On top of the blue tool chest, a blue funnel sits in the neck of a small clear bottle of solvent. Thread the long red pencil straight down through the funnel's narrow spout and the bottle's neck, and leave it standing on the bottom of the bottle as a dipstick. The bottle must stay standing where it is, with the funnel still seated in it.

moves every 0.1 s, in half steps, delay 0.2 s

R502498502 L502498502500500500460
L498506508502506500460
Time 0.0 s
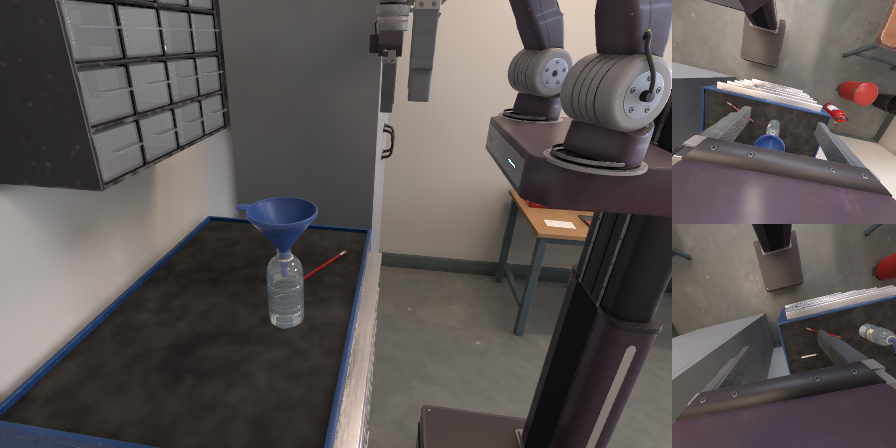C525 R530535482500600500484500401110e590451495 L528516390500600500484500401110e590446405

L491520520504516498460
R502500500 L483538534506528498460
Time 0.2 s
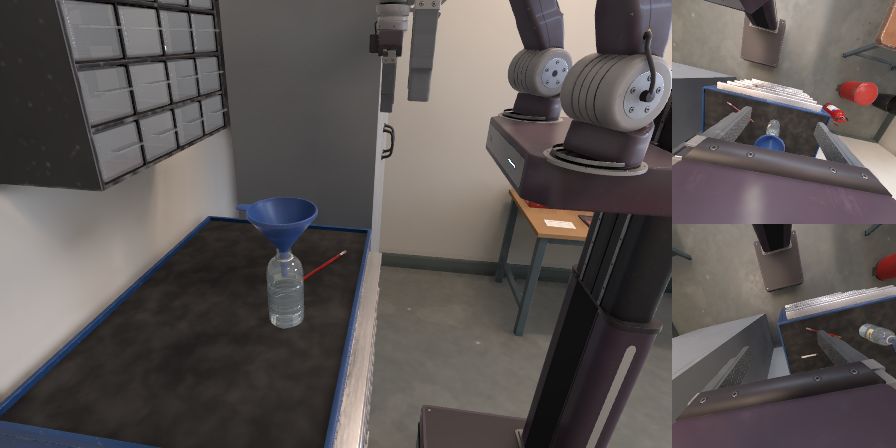C525 R530535482500600500484500401110e590451495 L528516390500600500484500401092e590446405

L477552545508538498460
L475564555508546498477
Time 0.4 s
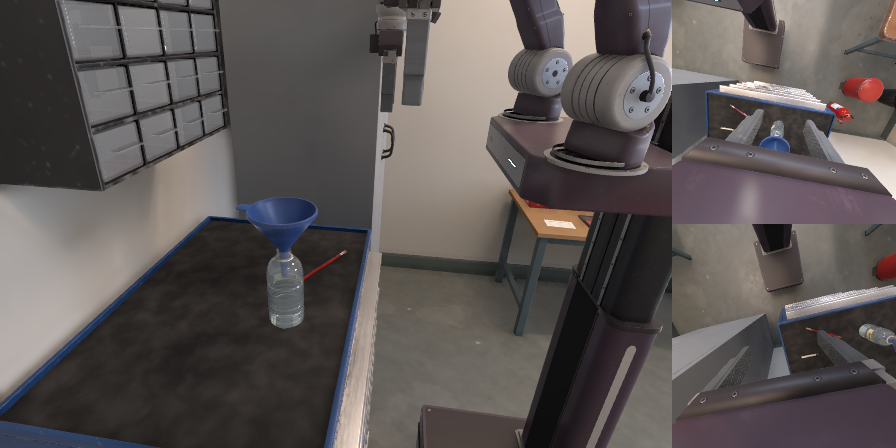C525 R530535482500600500484500401110e590451495 L526521394501600503473503404049e587447405

L472572563510552500500
L474576565510554500500
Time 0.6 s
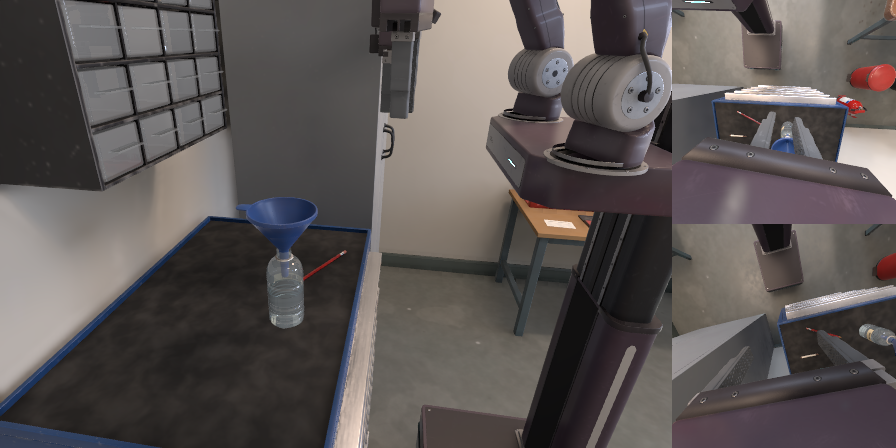C525 R530535481500600500484500401110e590451495 L524526398503600505462505408026e585447405

L478576563510554500500
L480578564508556502500
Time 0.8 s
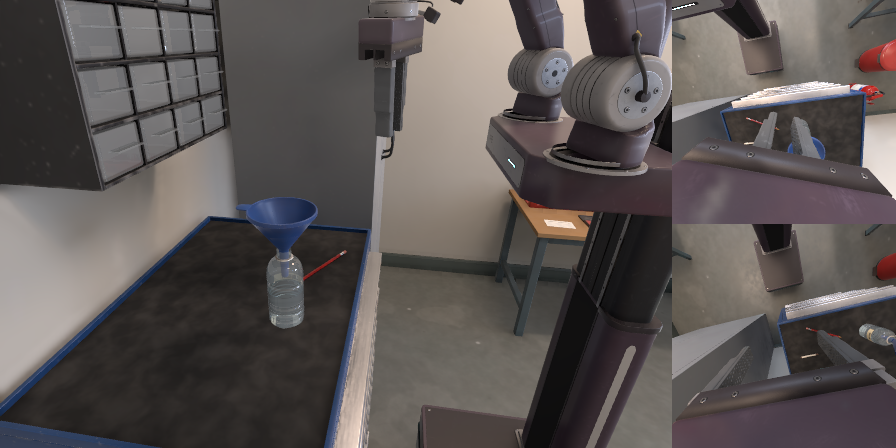C525 R530535481500600500484500401110e590451495 L520536406505600508441509420026e577450407

L480578564508558504500
L480578564508558504500
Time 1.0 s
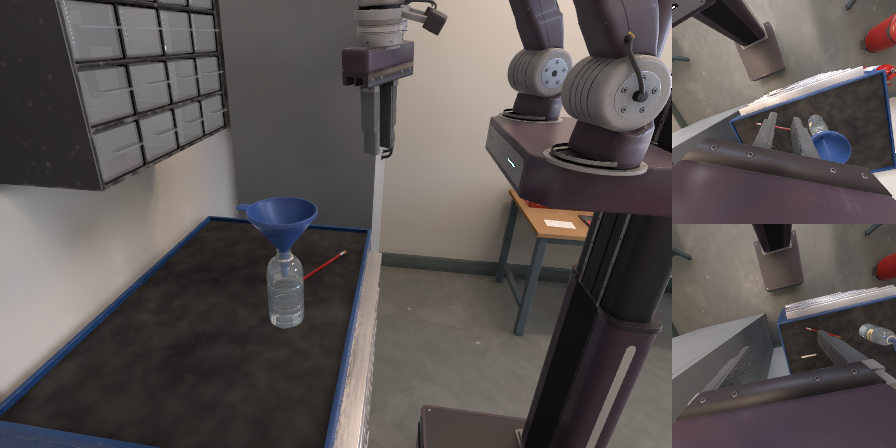C525 R530535482500600500484500401110e590451495 L518545413507599509426512434026e572453408

L478578561506558504500
L478580561506558506500
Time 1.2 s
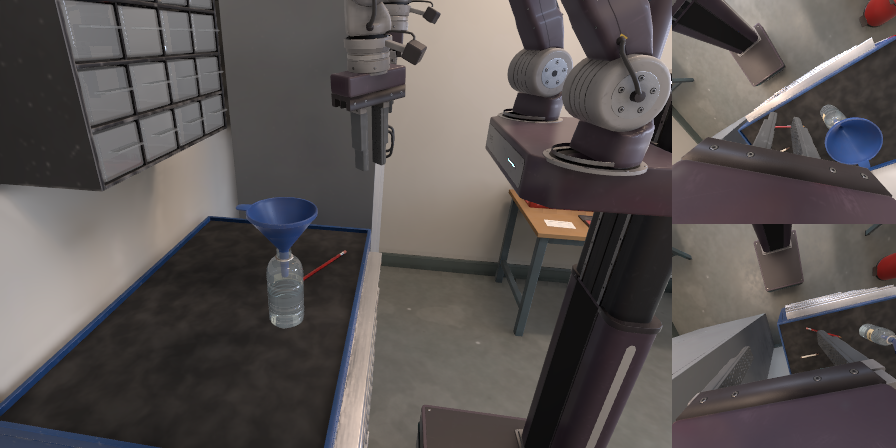C525 R530535482500600500484500401110e590451495 L516551418508599510416512447026e569454409

L478580561508556508500
L478580561508554508500
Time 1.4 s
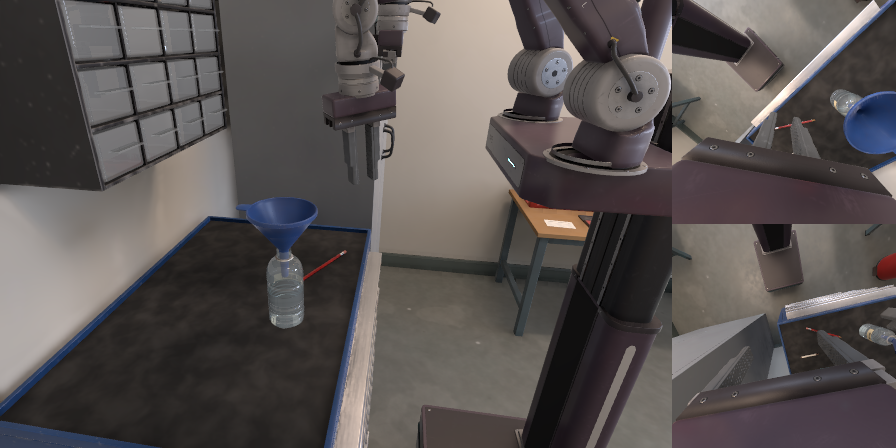C525 R530535482500600500484500401110e590451495 L513560424510599510407513467026e563458412

L478580561506554506500
L480580562508552508500
